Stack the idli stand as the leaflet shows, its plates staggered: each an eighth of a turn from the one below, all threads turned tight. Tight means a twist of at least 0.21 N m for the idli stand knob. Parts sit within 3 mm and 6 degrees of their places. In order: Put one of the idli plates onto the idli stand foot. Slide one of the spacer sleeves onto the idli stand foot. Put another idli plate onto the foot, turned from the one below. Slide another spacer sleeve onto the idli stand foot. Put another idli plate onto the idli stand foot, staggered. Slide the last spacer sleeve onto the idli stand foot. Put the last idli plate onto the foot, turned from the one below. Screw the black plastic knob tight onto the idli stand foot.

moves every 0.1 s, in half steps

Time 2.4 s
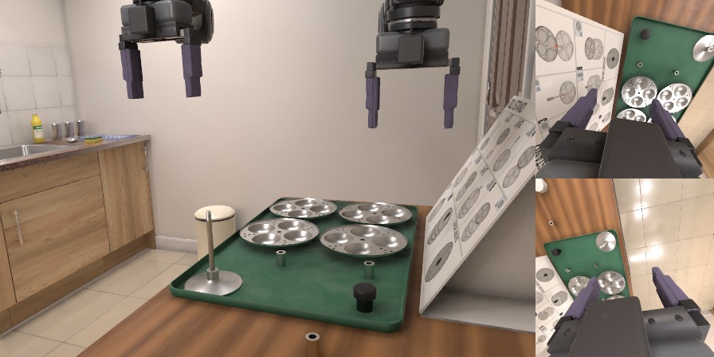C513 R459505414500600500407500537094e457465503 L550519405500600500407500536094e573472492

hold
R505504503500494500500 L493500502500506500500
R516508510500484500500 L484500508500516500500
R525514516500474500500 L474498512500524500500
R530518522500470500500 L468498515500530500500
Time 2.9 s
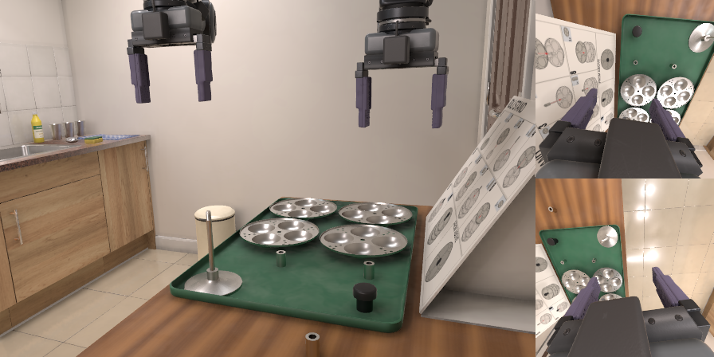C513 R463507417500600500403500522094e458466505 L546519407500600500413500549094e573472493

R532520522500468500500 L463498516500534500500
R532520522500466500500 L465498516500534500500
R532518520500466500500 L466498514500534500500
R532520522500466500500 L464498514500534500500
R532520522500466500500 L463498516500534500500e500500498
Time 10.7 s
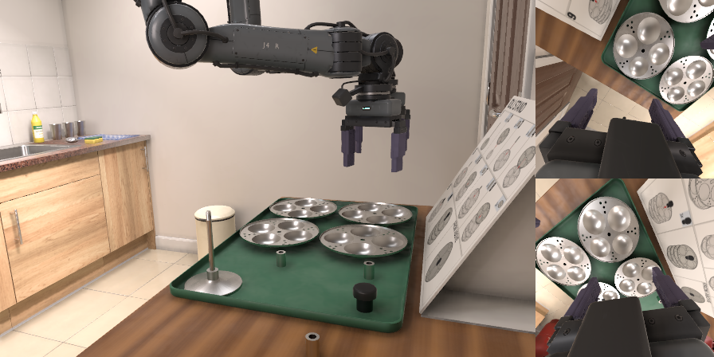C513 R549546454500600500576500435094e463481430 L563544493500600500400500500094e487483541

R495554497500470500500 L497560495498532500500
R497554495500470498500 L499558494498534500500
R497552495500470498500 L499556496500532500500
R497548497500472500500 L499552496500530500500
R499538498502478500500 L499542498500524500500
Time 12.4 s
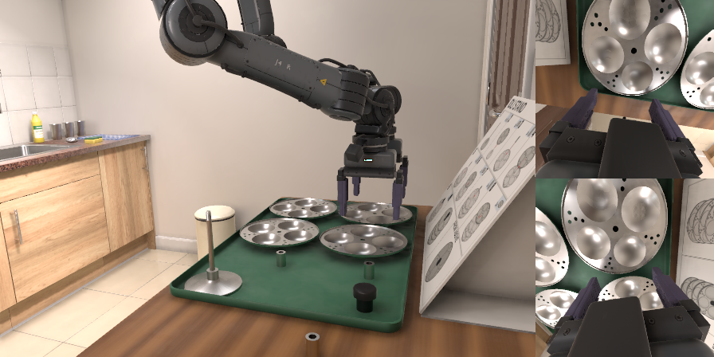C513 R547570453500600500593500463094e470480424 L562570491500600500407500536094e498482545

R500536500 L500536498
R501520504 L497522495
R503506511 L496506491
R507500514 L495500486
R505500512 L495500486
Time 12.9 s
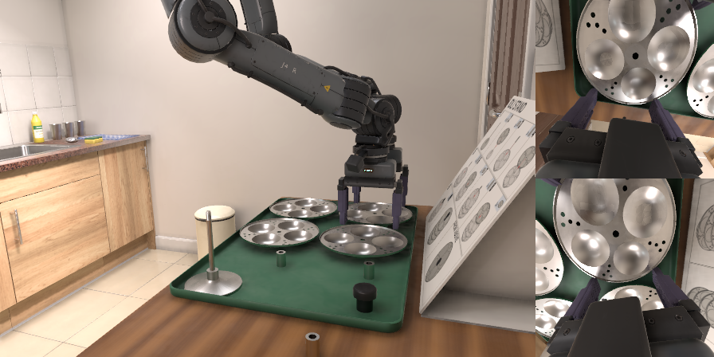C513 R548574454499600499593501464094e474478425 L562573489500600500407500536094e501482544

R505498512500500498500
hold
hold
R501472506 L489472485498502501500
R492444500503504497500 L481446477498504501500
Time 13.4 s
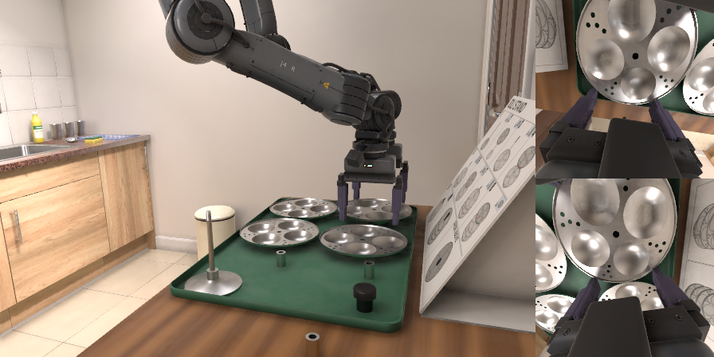C513 R547570454499600499593500464094e472479425 L561569489500600501407500536094e500482544

R470438487503506497500 L466440461498506501500
R453444472503510497500 L451446447498510501500
R441454465502512499500 L442456436498512501500
R436462459502514499500 L437464431498514501500
R436464459505514497500 L437466431496514501500
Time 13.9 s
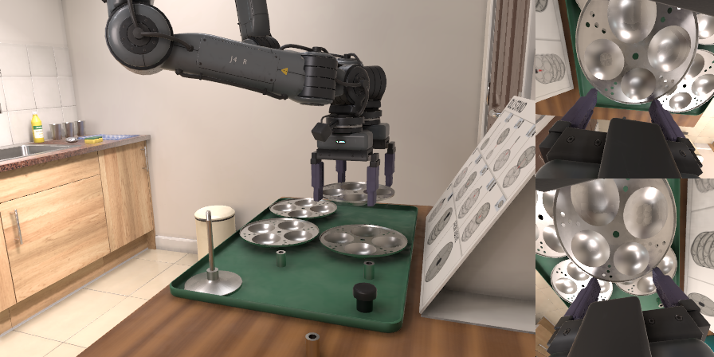C513 R531557443499600498589500454094e451483421 L549557476501600502411500545094e494483543

R434464459505514497500 L435466430495514503500
R436466459502514499500 L435466430495514503500
R436466458502514499500 L435464430496514501500
R436464458502514499500 L435464430496514501500
R436464459502514499500 L433466430495514503500
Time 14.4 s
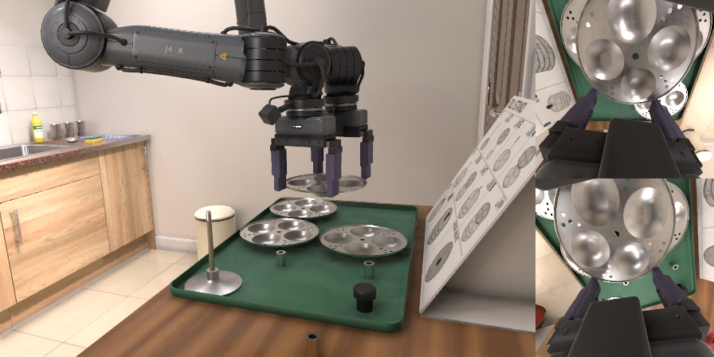C513 R512548429499600499583500444094e427481423 L533548460501600502417500556094e492483538

R436466459502514499500 L433466430495514503500
R436466459503514497500 L433466430498514501500
R438466458503514497500 L433464430498514501500
R442470461502514499500 L436468433495512503500
R456484471502510499500 L447484446495510503500
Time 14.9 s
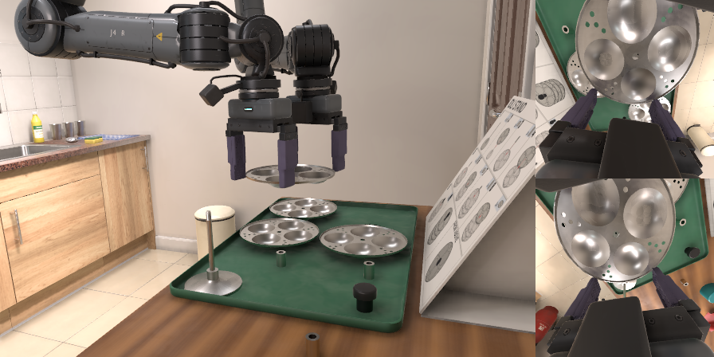C513 R493540416499600499576500435094e410475437 L518540444501600502424499565094e491482529

R471500483503508497500 L461498459495508503500
R489504495 L476500473
hold
hold
hold
hold
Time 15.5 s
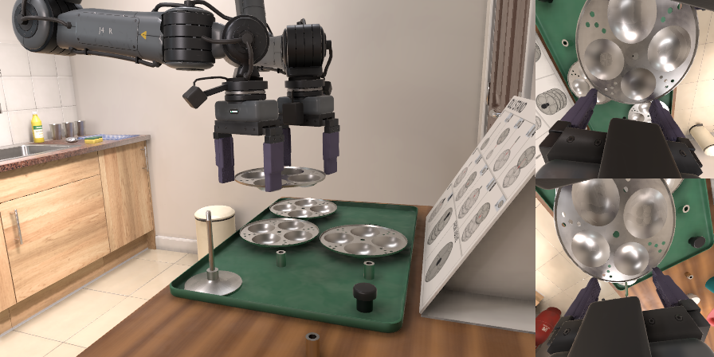C513 R489541413499600499574500433094e407473440 L515541441501600502426499567094e492481526

B500499500
B496492500
B490480500
B483467500
B478457499
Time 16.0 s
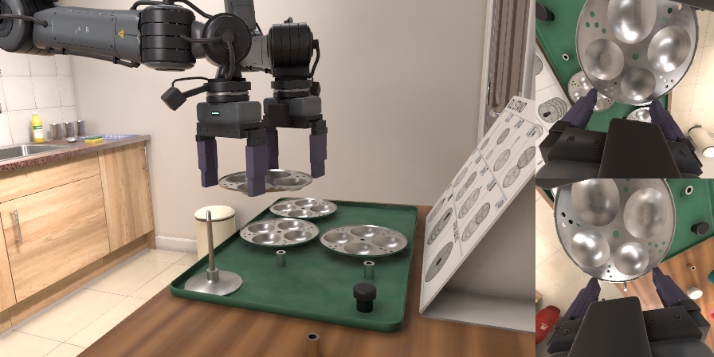C513 R481541405499600499574500433094e401473433 L507541433501600502426499567094e485481520

B476452499
B476452500
B479457500
B483467500
B489480500
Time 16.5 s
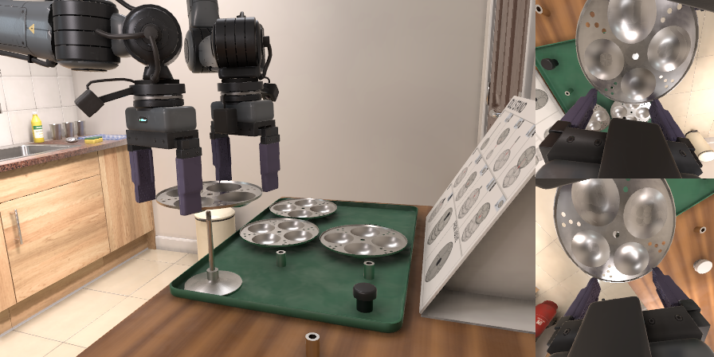C513 R462541386499600499574500433094e381473415 L487541414501600502426499567094e465481501

B496493500
R514498512
hold
hold
hold
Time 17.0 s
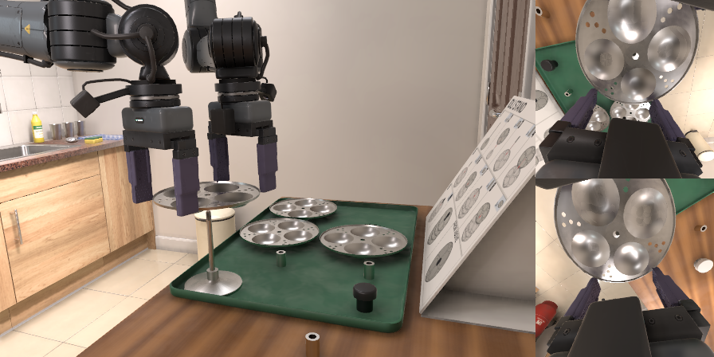C513 R462541387499600499574500433094e380473414 L487541414501600502426499567094e464481500

hold
L492498492
R508504508 L492504492
R508510508 L491510494
R508508508
hold
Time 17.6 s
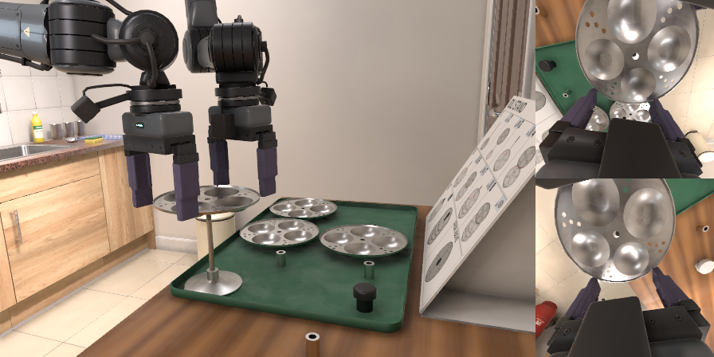C513 R462542387499600499574500433094e379473412 L487543414501600502426499567094e464481500

hold
hold
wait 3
R507506506 L490506489
R507512504 L491512487
R509514504 L491512487
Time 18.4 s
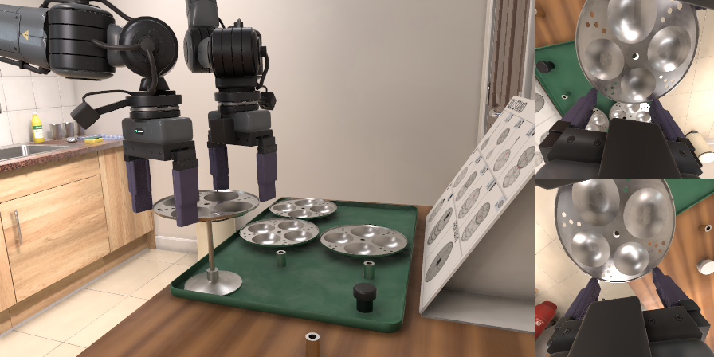C513 R462544386499600499574500433094e379473410 L487545414501600502426499567094e465481500

R509512506 L492510490
R508512508 L492510492
R508510508 L492510492
R508506508
hold
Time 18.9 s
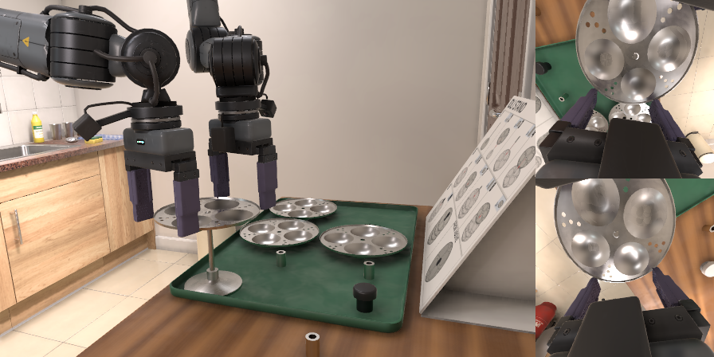C513 R462547387499600499574500433094e378473406 L487548414501600502426499567094e466481499

R509498506 L492498490
hold
hold
R508522508 L492520492
R508546508 L492544492
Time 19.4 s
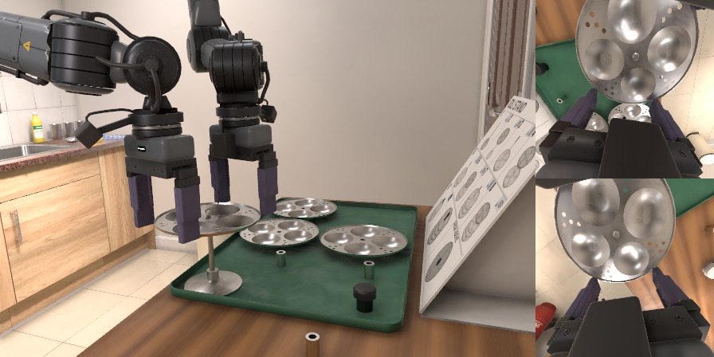C513 R462551387499600499574500433094e378473404 L487551414501600502426499567094e467481499

R509556506 L490556489
R509560506 L492558490
R509560506 L492558490
R508554508 L492554492
R508540508 L492540492
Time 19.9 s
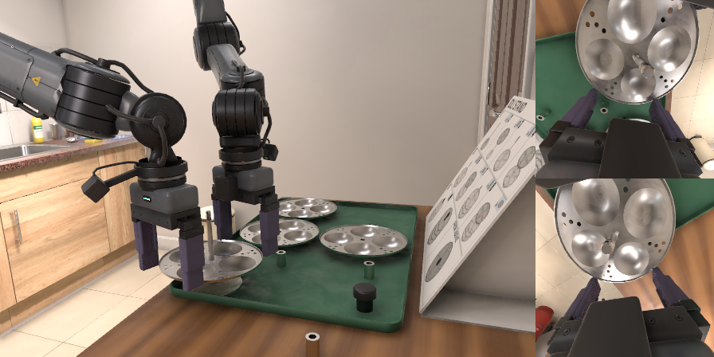C513 R462567387499600499574500433094e381474392 L487568414501600502426499567094e471480496

R507526506 L492524492
R504512501 L495510495
R499502496 L500500500
R494500492 L505498505
R490500489 L508500510
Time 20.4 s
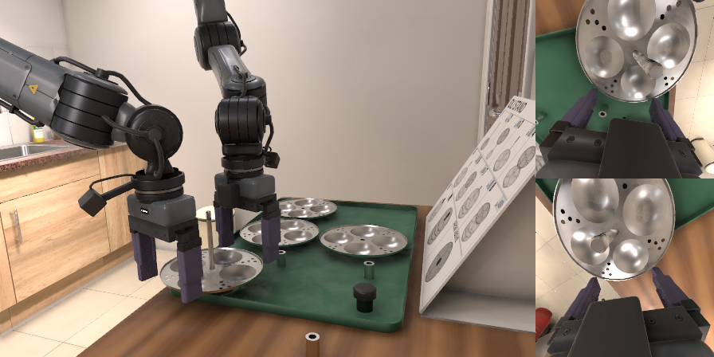C513 R461570385500600500574500433094e381474390 L488570415500600500426500567094e472480496

L507500506
hold
hold
L500500500
R500494500500500502460 L503498503
R509470506500498502460 L520482511
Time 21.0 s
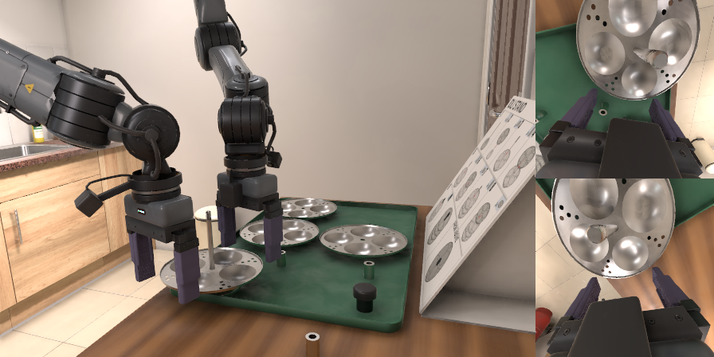C513 R460569385500600500574500433094e381474391 L489570416500600500426500567094e472480497

R521442515500494500460 L540466520
R533424527500492500500 L562464532
R541418533500490500500 L577468540
R554422540500486500460 L585468541
R563436546500484500464 L585468541
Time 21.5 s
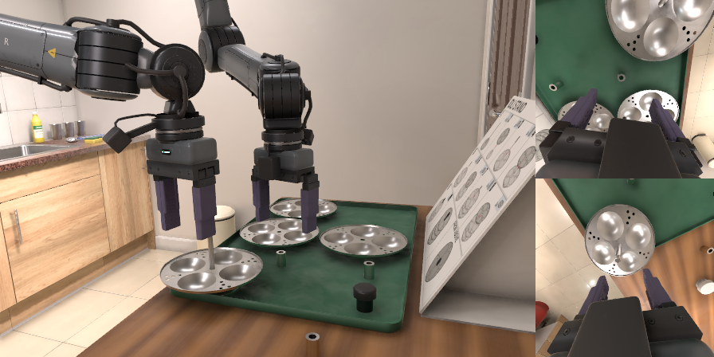C513 R470550393500600500580500440056e384476401 L506560425500600500426500567094e473481503

R571468553500482500500 L583470541
R578500558500480500500 L583472541
R577530556500482500500 L585470541
R570552552500482500500 L585468540
R562562550502484500500 L581470540
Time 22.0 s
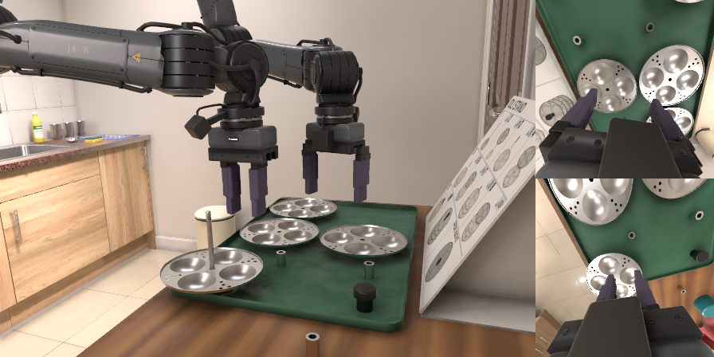C513 R490552408500600499589500455034e404482395 L530552436500600500426500567094e478480505

R557562545502486500500 L581470540
R549552537500488500500 L581470540
R535538525500490498500 L575474537
R517520514 L561478529
R503506505 L544484523
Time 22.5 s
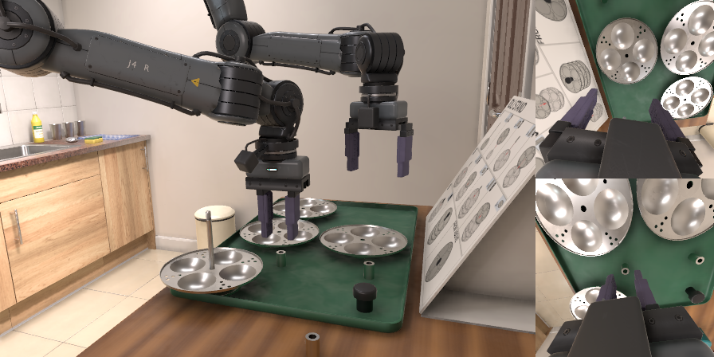C513 R502564417500600500593500464034e420483391 L551544447500600500426500567094e485478502

L522492512
hold
L500500500
hold
hold
hold
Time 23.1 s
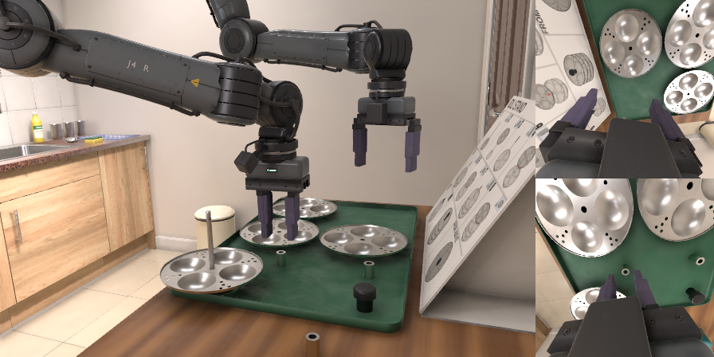C513 R501564417500600500593500464034e420483391 L553543449500600500426500567094e487477502

R500524500
R500546498
R501544496
R500532498
R500516500
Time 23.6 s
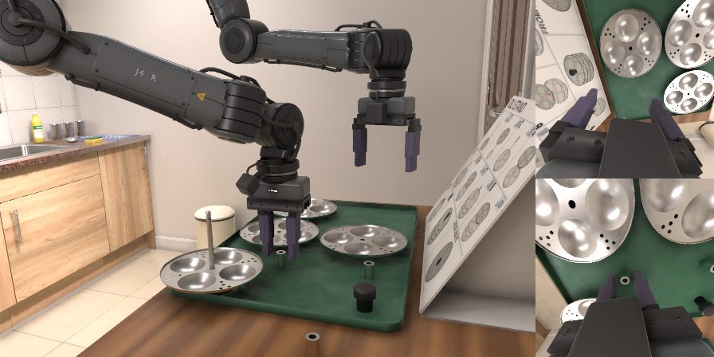C513 R502573416500600500593500464034e424482389 L553543449500600500426500567094e487477502

R500504502
hold
R500500500500500500466
hold
hold
hold
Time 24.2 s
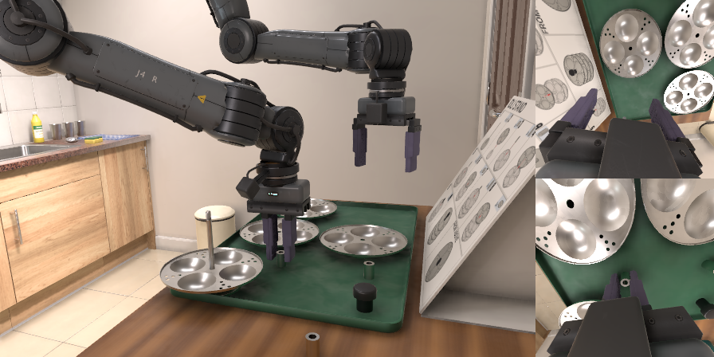C513 R502573416500600500593500464016e424482389 L553543449500600500426500567094e487477502

hold
hold
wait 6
R493474496
R482448491
R473432485
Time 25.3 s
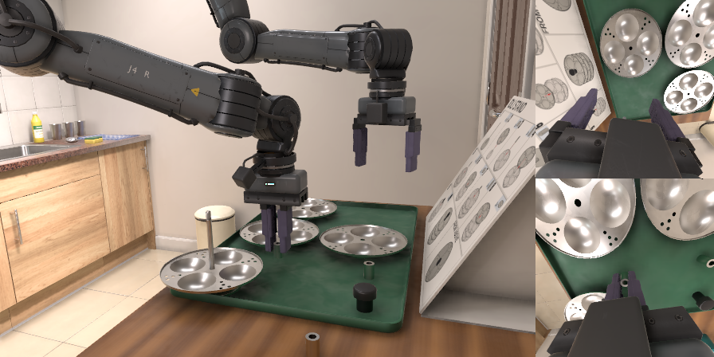C513 R500568415501600500593499464015e420482389 L553543449500600500426500567094e487477502

R469424482
R467420482
R464420481
R458426477
R453438472
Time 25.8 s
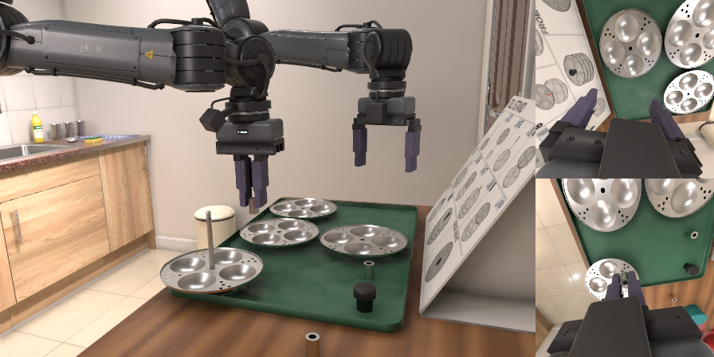C513 R490546410501600500593499464015e403482399 L553543449500600500426500567094e487477502

R443462465
R435486463
R442496467
R459498475
R478500488
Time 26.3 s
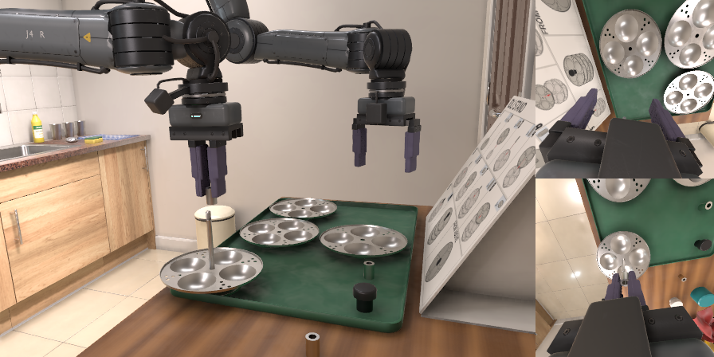C513 R475541401500600500593500464015e389478406 L553543448500600500426500567094e487477502

hold
hold
hold
hold
hold
hold
